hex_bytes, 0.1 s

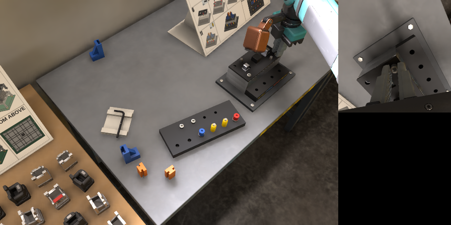R 357 726 710, 1 100 -1, 38 -1 -93, 12. Camera 823, 0 84 54, 100 0 0

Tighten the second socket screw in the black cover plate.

800800800800800AA7FFF
